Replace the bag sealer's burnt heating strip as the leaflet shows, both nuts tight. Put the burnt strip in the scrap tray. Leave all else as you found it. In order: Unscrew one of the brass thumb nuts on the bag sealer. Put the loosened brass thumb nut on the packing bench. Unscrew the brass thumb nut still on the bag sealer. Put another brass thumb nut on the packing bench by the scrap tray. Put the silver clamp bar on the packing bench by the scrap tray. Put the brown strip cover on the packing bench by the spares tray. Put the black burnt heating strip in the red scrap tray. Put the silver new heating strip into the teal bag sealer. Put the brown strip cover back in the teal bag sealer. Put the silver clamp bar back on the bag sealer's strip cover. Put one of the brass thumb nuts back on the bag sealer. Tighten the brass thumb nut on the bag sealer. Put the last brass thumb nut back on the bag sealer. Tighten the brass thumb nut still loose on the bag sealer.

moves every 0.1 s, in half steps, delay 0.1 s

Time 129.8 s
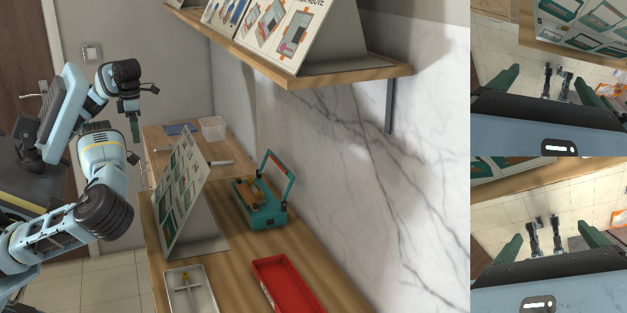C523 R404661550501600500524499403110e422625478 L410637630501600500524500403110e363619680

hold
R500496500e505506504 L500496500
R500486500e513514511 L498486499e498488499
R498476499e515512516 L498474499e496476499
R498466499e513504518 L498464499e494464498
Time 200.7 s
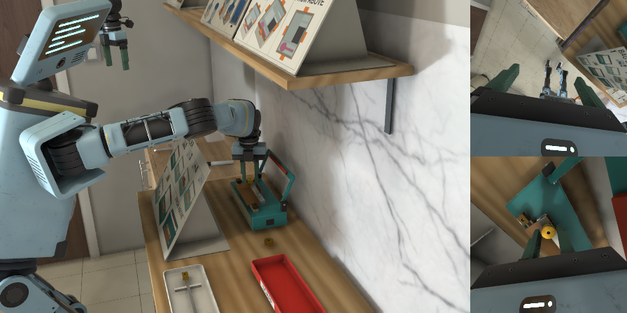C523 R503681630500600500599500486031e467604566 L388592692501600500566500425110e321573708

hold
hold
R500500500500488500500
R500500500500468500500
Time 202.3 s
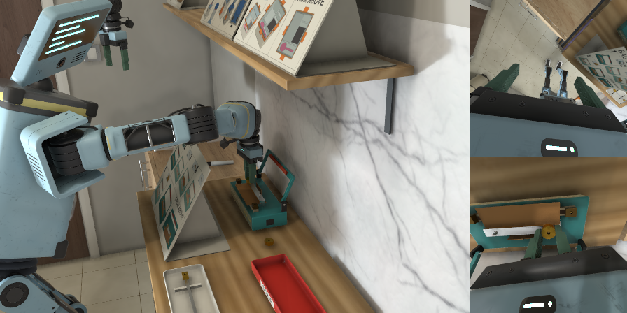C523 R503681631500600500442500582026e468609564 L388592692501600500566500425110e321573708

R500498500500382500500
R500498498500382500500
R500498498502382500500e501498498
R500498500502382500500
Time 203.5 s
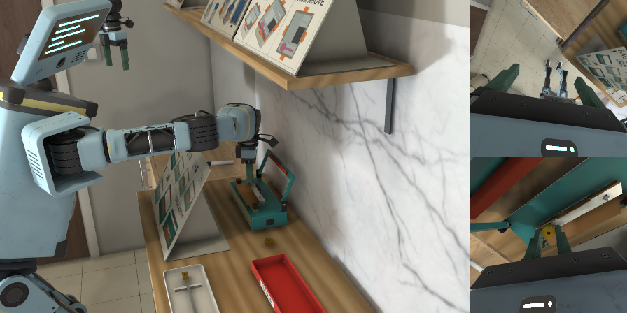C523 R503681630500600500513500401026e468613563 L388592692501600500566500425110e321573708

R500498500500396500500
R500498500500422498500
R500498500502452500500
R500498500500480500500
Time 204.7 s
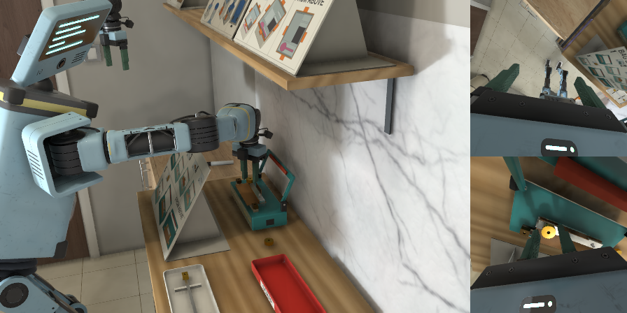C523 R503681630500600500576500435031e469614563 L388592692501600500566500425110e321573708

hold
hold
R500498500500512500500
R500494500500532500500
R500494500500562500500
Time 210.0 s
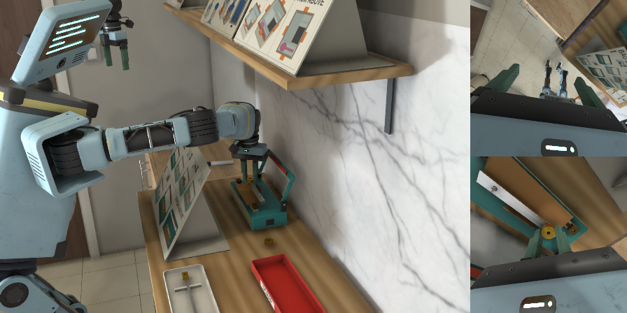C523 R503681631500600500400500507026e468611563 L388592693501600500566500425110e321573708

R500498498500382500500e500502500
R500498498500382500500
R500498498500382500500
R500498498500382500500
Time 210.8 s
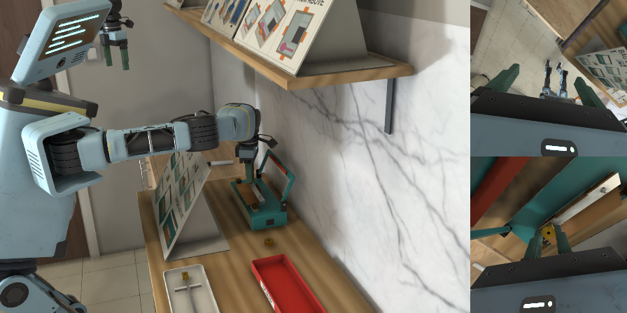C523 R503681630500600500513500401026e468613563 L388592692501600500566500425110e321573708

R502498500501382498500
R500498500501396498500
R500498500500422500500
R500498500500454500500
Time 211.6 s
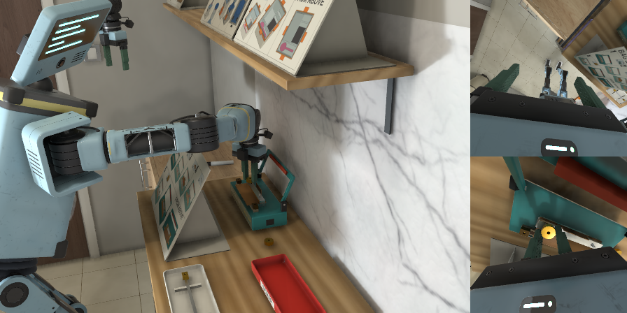C523 R503681630500600500576500435026e468614563 L388592692501600500566500425110e321573708

R500498500500500500505
hold
hold
R500500500500504500500
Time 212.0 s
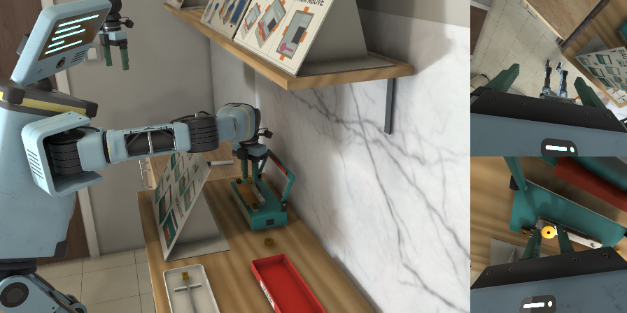C523 R503680630500600500576500435031e468614563 L388592692501600500566500425110e321573708

R500498500500520500500
R500494500500542500500
R500494500500576500500
R500498500500602500500e500490500
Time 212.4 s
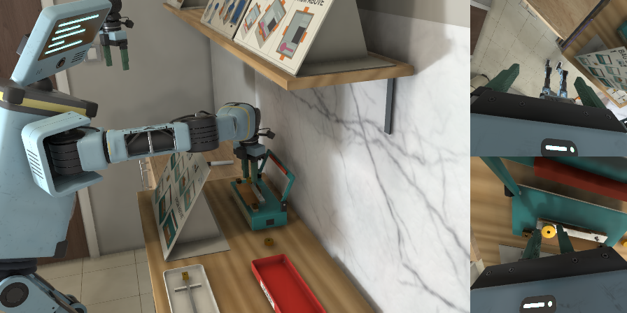C523 R503680630500600500551500414031e468613562 L388592692501600500566500425110e321573708

R500500500500614500500
R500500500500618500500 L500500500
R500500500500618502500
R500500500500618502500
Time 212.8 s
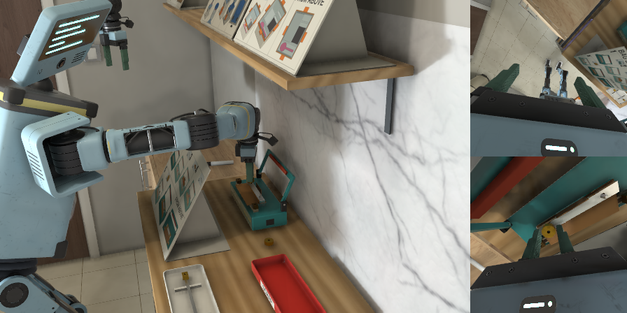C523 R503680630500600500467500406031e468612563 L388592692501600500566500425110e321573708

R500500500498618500500e497488505
R500500500498618500500
R500498500500618500500
R500502500500618500500
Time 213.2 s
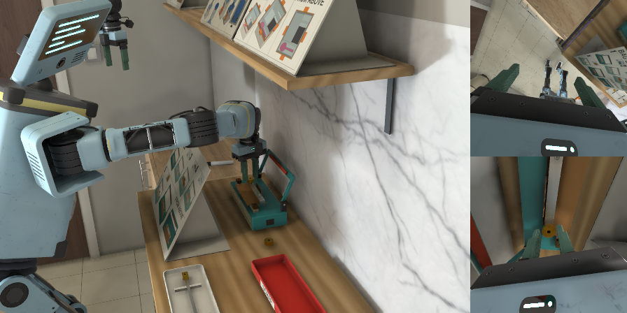C523 R503680630500600500406500466031e468610563 L388592692501600500566500425110e321573708

R500500500500618500500
R500500500500618500500
R500500500500620500500
R500500500500618500500e499488504
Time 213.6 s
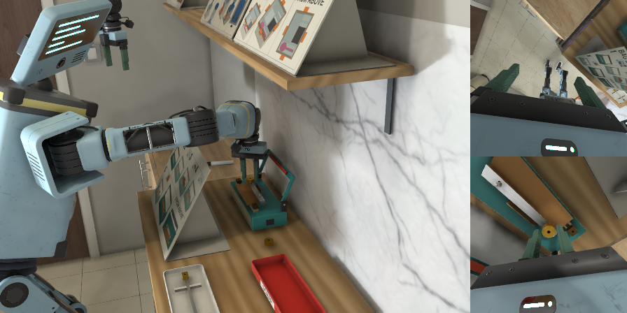C523 R503680630500600500421500561031e468610563 L388592692501600500566500425110e321573708

R500500500498618500500
R500500500498612500500
R498506500500588500500
R500512500500558500500
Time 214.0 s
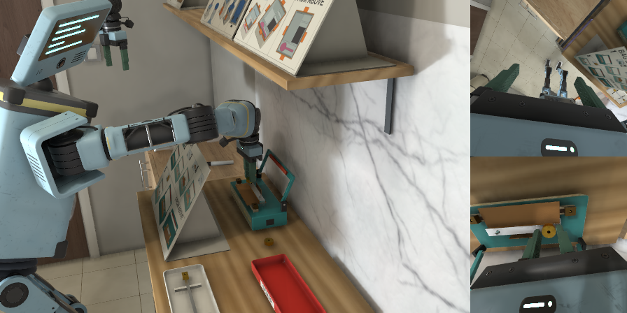C523 R503680631500600500477500597031e468608564 L388592692501600500566500425110e321573708

R500510498500530500500
R500504500500510500469
hold
hold
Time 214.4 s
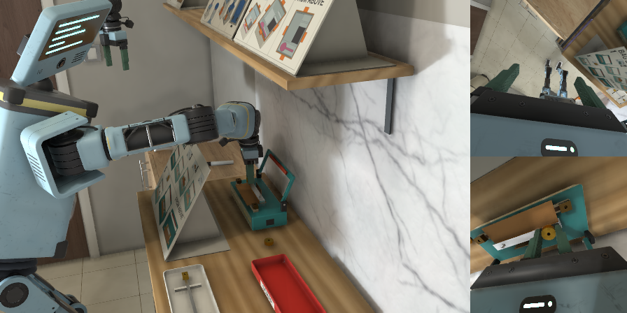C523 R503681630500600500490500600026e468609564 L388592692501600500566500425110e321573708

hold
R500500500500496500500
R500500500500480500500
R500500500500458500500
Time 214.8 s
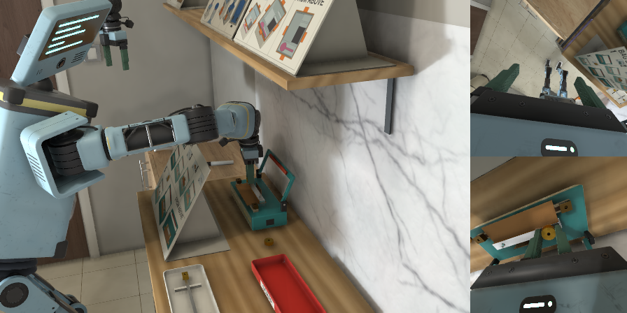C523 R503681630500600500484500599026e468609564 L388592692501600500566500425110e321573708

R500500500500426500500
R500500500500396500500e500502498
R500500500500384500500
R500500500502382500500
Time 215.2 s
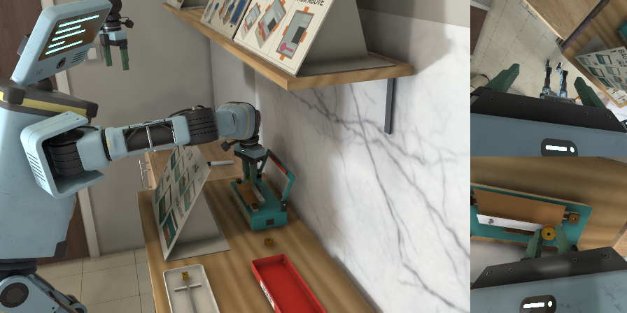C523 R503681630500600500424500565026e468610564 L388592692501600500566500425110e321573708

R500500500502382500500
R500500500500382500500
R500500500500382500500
R500500500502382500500e501502498
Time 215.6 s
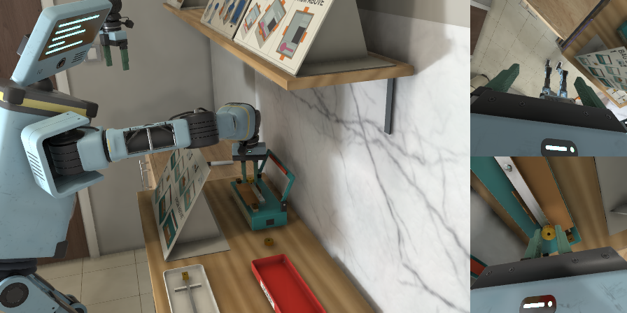C523 R503681630500600500402500483026e468612563 L388592692501600500566500425110e321573708

R500500500500382500500
R500500500500382500500
R500500500502382500500
R500500500502382500500
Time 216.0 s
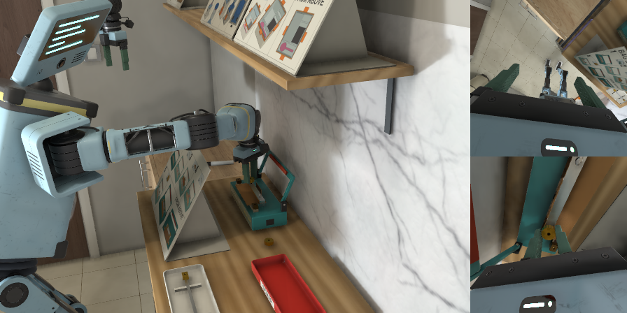C523 R503681630500600500451500413026e468613563 L388592692501600500566500425110e321573708

R500500500500382500500e498498500
R500500500500382500500
R500500500500382500500
R500500500500388500500
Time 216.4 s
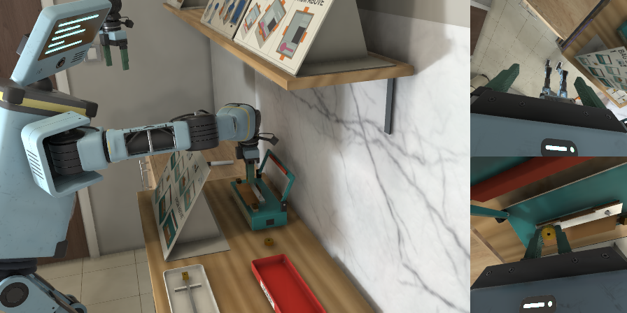C523 R503681630500600500537500407026e468613563 L388592692501600500566500425110e321573708

R500500500502412500500
R500500500502440500500
R500498498500470500500
R500494500
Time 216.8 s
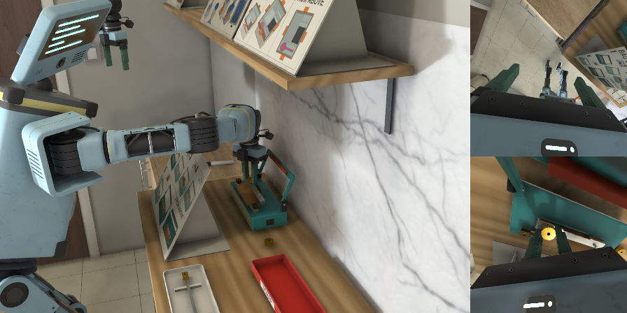C523 R503681630500600501576500434026e469614562 L388592692501600500566500425110e321573708

hold
hold
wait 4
R500502500
hold
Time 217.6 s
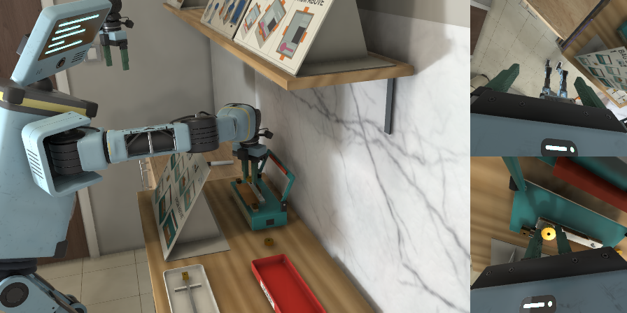C523 R503681630500600500576500435026e468614563 L388592692501600500566500425110e321573708

hold
hold
R500484500
R500472498
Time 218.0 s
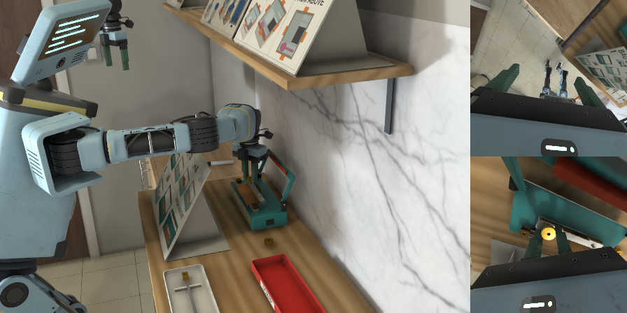C523 R503680630500600500576500435026e468614563 L388592692501600500566500425110e321573708

R500470485500508500500
R502476468500520500500
R504486441500538500500
R503496415500554500500
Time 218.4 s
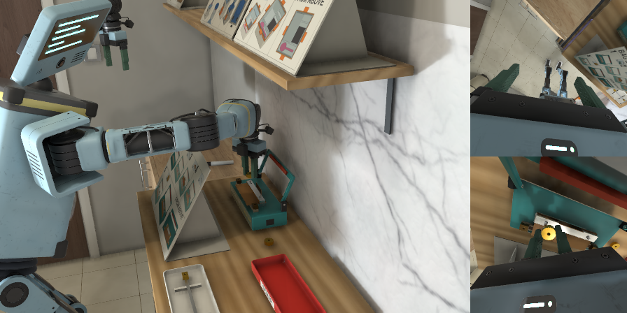C523 R503675624500600500565500424026e470611555 L388592693501600500566500425110e321573708

R505498400500562500500e504488404
R506498393499566502500e499490405
R506500393499568502500e489494402
R506500393500568500500e486498406
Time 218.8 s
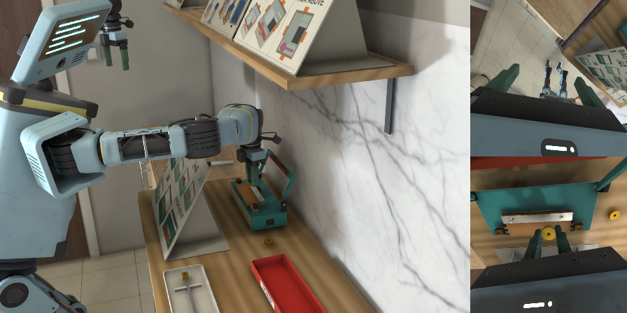C523 R505675604500600500527500404026e470609533 L388592692501600500566500425110e321573708

R506498393500568500500e481502408
R503502390499568502500e475506409
R506496393500568500500
R506500393498570500500
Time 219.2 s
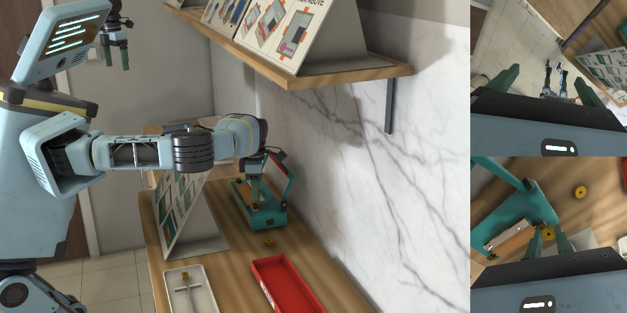C523 R506675580500600501476501403026e464610513 L388592692501600500566500425110e321573708

R506502393498570500500
R506508395500572500500
R504530404500578500500
R505554420500584500500
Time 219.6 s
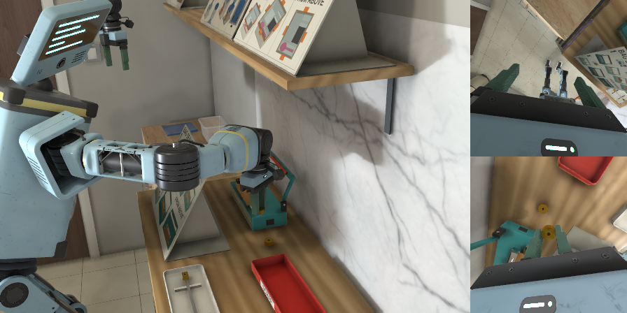C523 R507676557500600501429501430026e457613498 L388592692501600500566500425110e321573708

R503578456500578500500
R500590485500562500500
R500580498498536500500
R500558500e513502517
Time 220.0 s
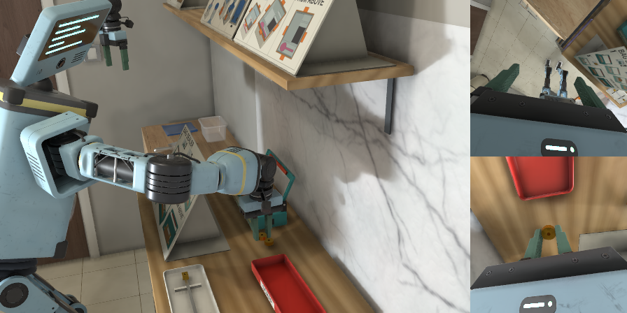C523 R508694549500600500403500474026e456617497 L388592692501600500566500425110e321573708

R500538502
R500522502
R498512499
R500502500502500500500
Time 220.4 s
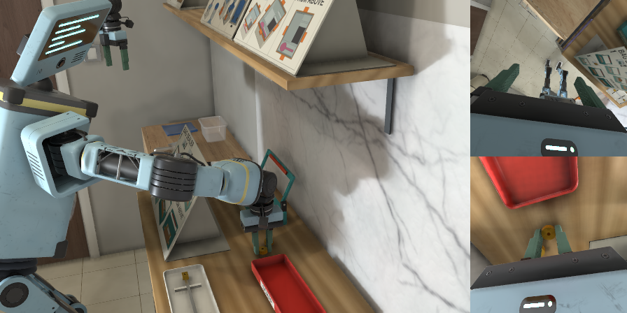C523 R508701549500600500403500476026e457617499 L388592692501600500566500425110e321573708

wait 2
R500500500
R500504500
R500510500
R500500500
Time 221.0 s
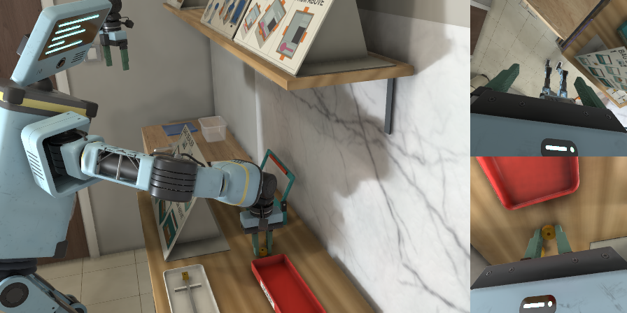C523 R508701549500600500403500476026e457617499 L388592692501600500566500425110e321573708

hold
hold
hold
hold
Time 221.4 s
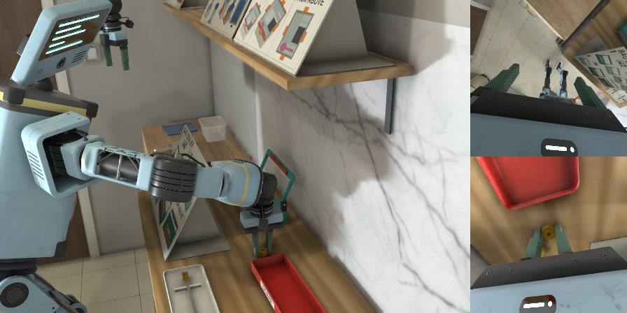C523 R508701549500600500403500476026e457617499 L388592692501600500566500425110e321573708

hold
R500500500500500500510
hold
hold
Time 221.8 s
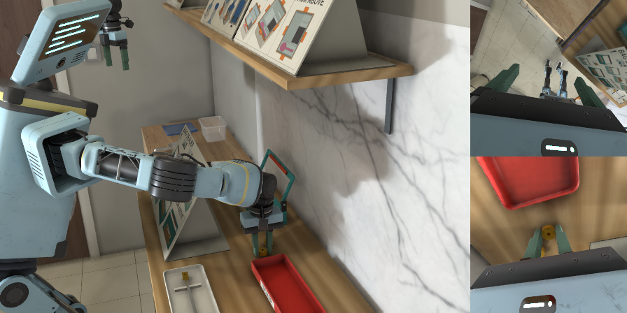C523 R508701549500600500403500476036e457617499 L388592692501600500566500425110e321573708

hold
R500498500
R500484500
R500466500
R500448500
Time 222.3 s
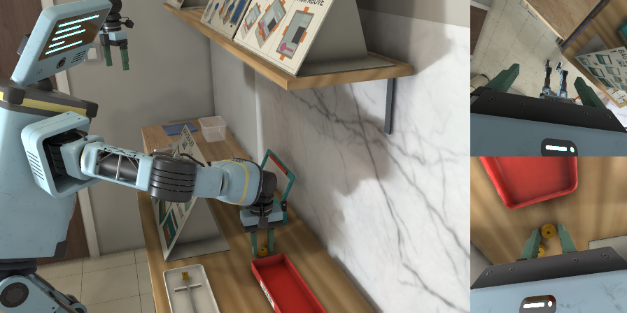C523 R508698549500600500403500476036e457616498 L388592692501600500566500425110e321573708

R500432502
R501416510
R499412527498500500494
R498432556
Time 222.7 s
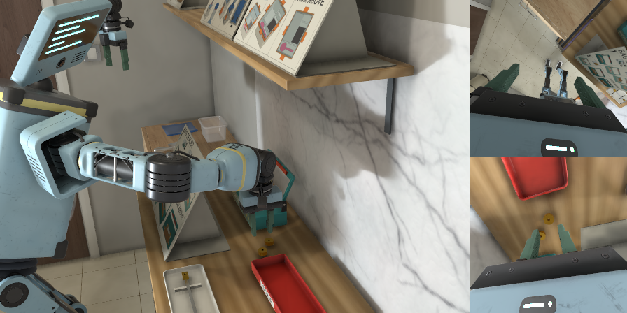C523 R507679553501600500403501476030e455614496 L388592692501600500566500425110e321573708

R497458587
R496482604e541476570
R494498607
R494500607
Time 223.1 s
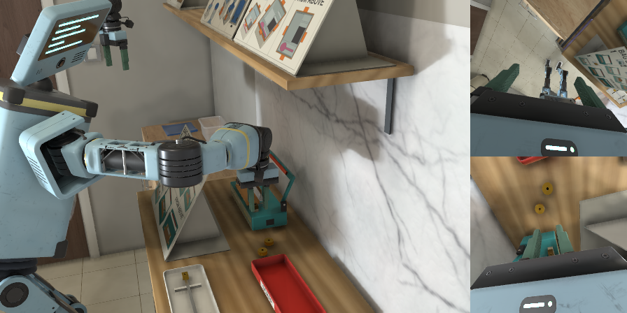C523 R507675573500600500403500476030e463610510 L388592692501600500566500425110e321573708

R494502607
R494502607
R494502607
R495500609
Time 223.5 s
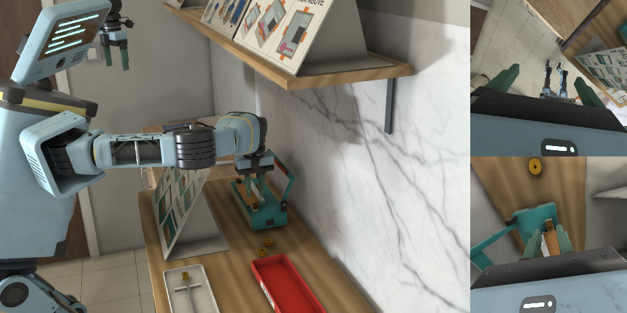C523 R505675596500600500403500476030e469609529 L388592692501600500566500425110e321573708

R496502606e510492596
R495502602e504494596
R496500596
R495500578
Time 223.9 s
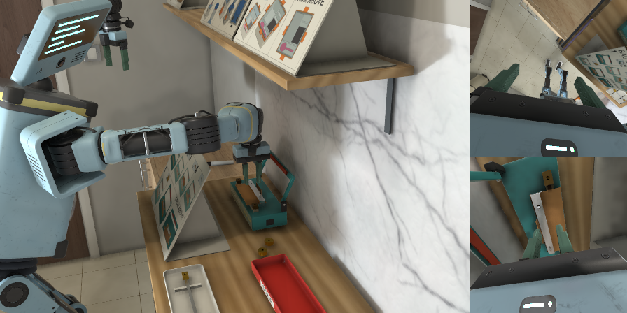C523 R504675618500600500403500476030e470608550 L388592692501600500566500425110e321573708

R498504556
R499500537
R500500523
R501500510
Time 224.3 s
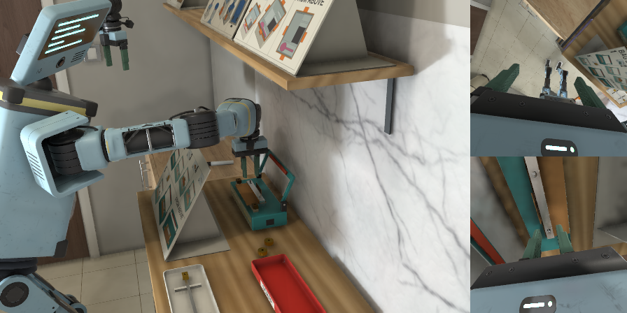C523 R503675627500600500403500476030e469609560 L388592692501600500566500425110e321573708

hold
R500500500
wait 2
Re500492502
Re500482506
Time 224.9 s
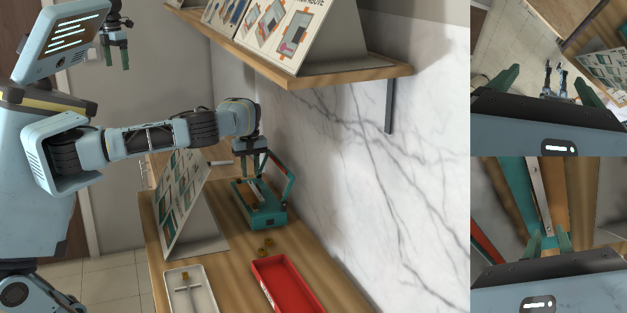C523 R503676628501600500403500476030e469609560 L388592692501600500566500425110e321573708

Re496472509
Re495468512
R500500500e493468514
Re493472514
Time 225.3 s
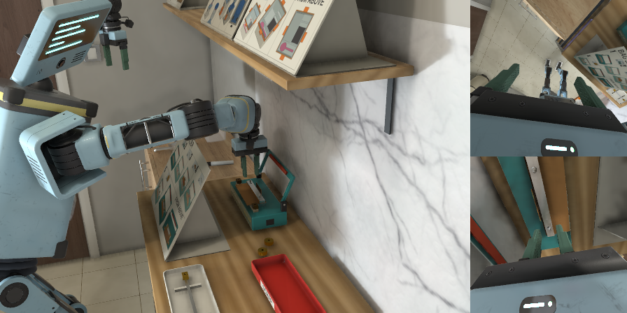C523 R503676628501600500403501476030e468603562 L388592692501600500566500425110e321573708

Re492470517
Re490470519
Re490472517
hold
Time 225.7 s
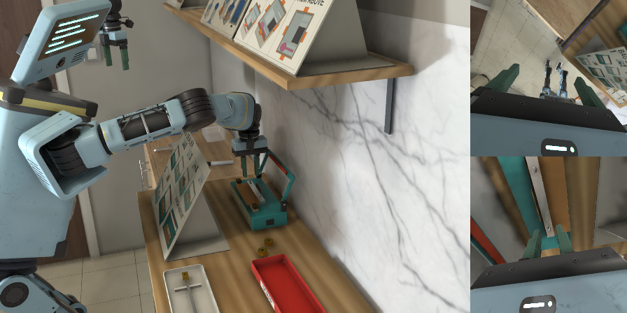C523 R503675628501600500403501476030e465596566 L388592692501600500566500425110e321573708

hold
hold
R501514498
R501528498500502502500e508528500
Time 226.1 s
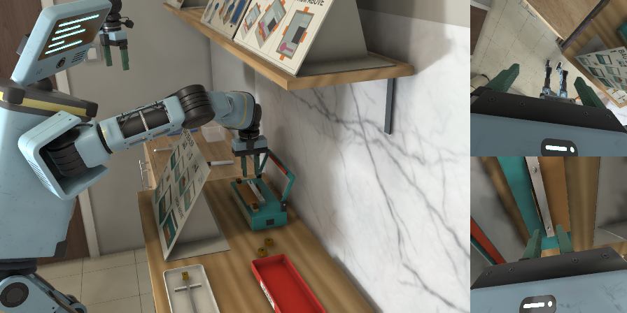C523 R504677628500600500403500476030e465596566 L388592692501600500566500425110e321573708

R502534500e509536494
R502532500e510536498
R500530500e505530497
R500522500e503520495
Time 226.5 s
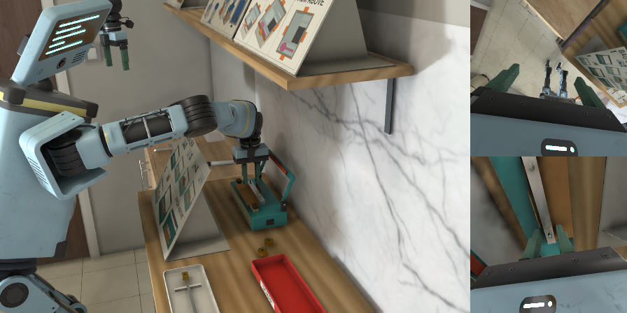C523 R504683628500600500403500477030e467604565 L388592692501600500566500425110e321573708

R500514500e502512500
R500506500
R500498500500500500470
hold
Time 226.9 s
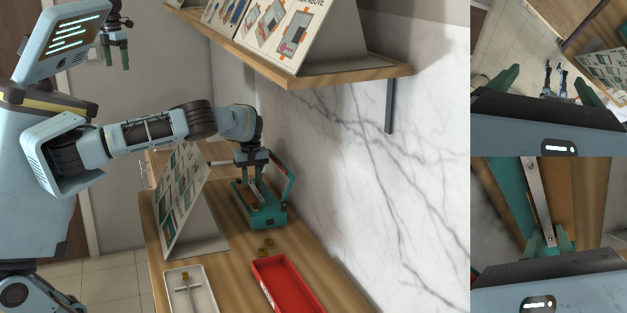C523 R504685628500600500403500477020e467605565 L388592692501600500566500425110e321573708

R500500500
hold
hold
hold
R500498500503500489500e504494483
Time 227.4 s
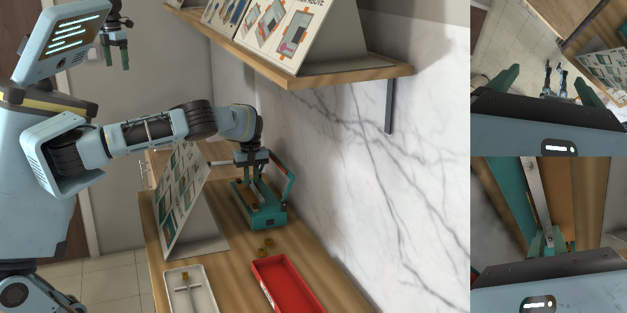C523 R504685628501600500403501477017e467605565 L388592692501600500566500425110e321573708

R500494500503500481500e505492470
R500484500501500496500
R500474502497500513500
R500468500497500513500
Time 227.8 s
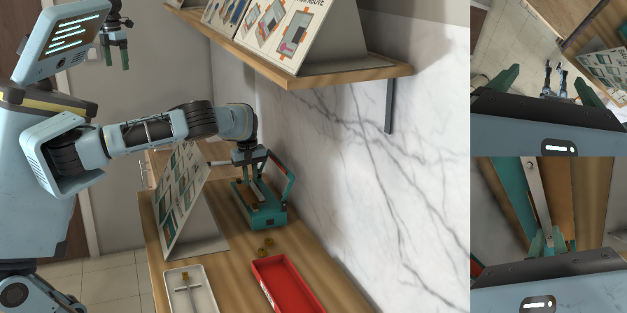C523 R504681628501600500403501477017e468605563 L388592692501600500566500425110e321573708

R500460500
R501444498
R502432491
R513440464
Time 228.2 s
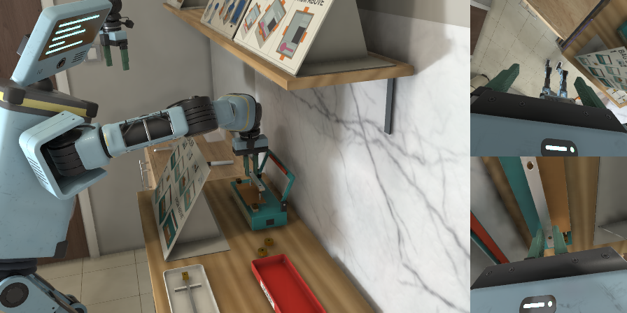C523 R504670627501600500403501477017e467600561 L388592692501600500566500425110e321573708

R526456431
R533476409499500502500
R533490401e502488425
R535498400
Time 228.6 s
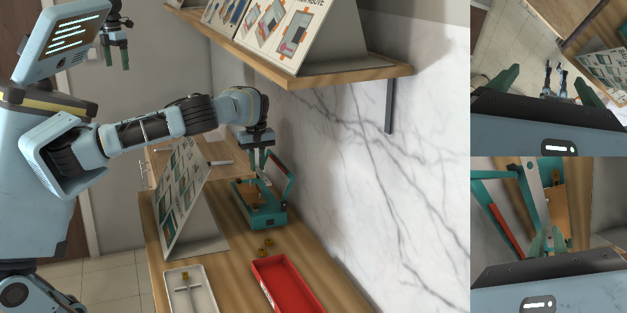C523 R511664606500600500403500477017e468597546 L388592692501600500566500425110e321573708

R535498402
R535500402e500520426
R535500402500498498500
R535500400
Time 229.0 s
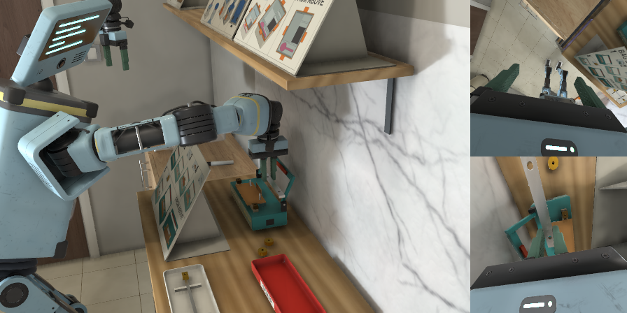C523 R518665588500600500403500476017e468600530 L388592692501600500566500425110e321574708

R535496400
R533502401
R534510405
R530534416
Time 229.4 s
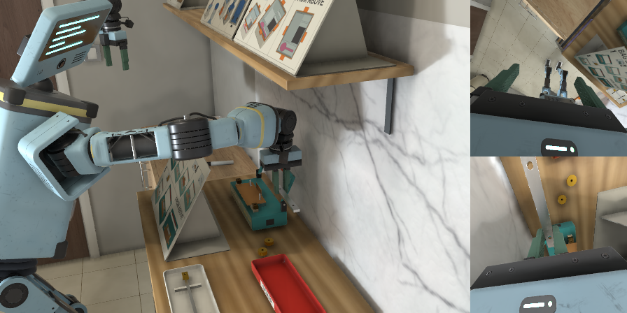C523 R526666564500600500403500476017e466603518 L388592692501600500566500425110e321573708

R524562432
R514584457e503528495
R506596482e506526509
R501600496
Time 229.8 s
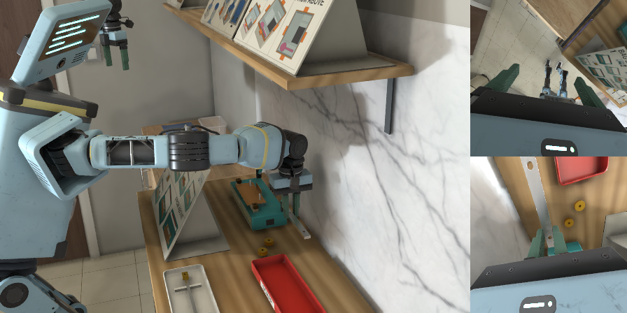C523 R529685556500600500403500476017e466609517 L388592692501600500566500425110e321573708

R500594498
R500572500
R500554500
R498536500
